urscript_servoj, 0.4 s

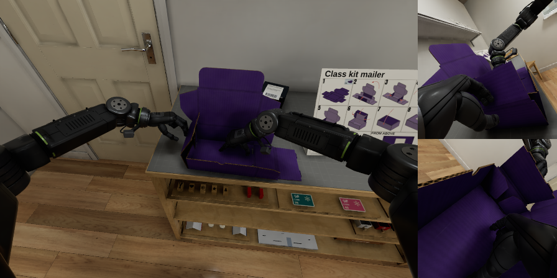R joints 76 28 -92 77 99 -46 -47, 572 -38 10, 14 -3 -99, 10 99 -2, 61, tips 13 -10 102, 13 91 103, 5 36 62, -8 33 56, -18 32 50. L joints 67 52 -78 81 143 -49 -66, 556 153 92, -2 -52 -86, -39 79 -47, 23, tips 12 -21 105, 20 -57 106, 5 -58 106, -8 -34 55, -18 -33 50. Torso joints 678. Base. Head 6 46. Camera 130 10 529, 69 7 -72, 11 -99 0
servoj([1.3317, 0.4958, -1.6103, 1.3465, 1.7354, -0.8026, -0.8135]) # right
rq_move(62) # right
set_thumb([0.013, -0.010, 0.102]) # right
set_index([0.013, 0.091, 0.103]) # right
set_middle([0.005, 0.036, 0.062]) # right
set_ring([-0.008, 0.033, 0.056]) # right
set_little([-0.018, 0.032, 0.050]) # right
servoj([1.1779, 0.9058, -1.3618, 1.4084, 2.4929, -0.8486, -1.1488]) # left
rq_move(182) # left
set_thumb([0.012, -0.021, 0.105]) # left
set_index([0.020, -0.057, 0.106]) # left
set_middle([0.005, -0.058, 0.106]) # left
set_ring([-0.008, -0.034, 0.055]) # left
set_little([-0.018, -0.033, 0.050]) # left
set_torso([0.678])
set_base([0.000, 0.000, 0.0000])
set_head([0.1053, 0.8032])

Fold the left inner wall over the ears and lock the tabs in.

servoj([1.3000, 0.4935, -1.6019, 1.3237, 1.7544, -0.7890, -0.8586]) # right
rq_move(111) # right
set_thumb([0.016, -0.006, 0.103]) # right
set_index([0.015, 0.092, 0.102]) # right
servoj([1.1695, 0.7634, -1.3150, 1.2585, 2.4772, -1.0235, -1.3592]) # left
rq_move(178) # left
set_thumb([0.013, -0.021, 0.105]) # left
set_index([0.020, -0.059, 0.106]) # left
set_torso([0.677])
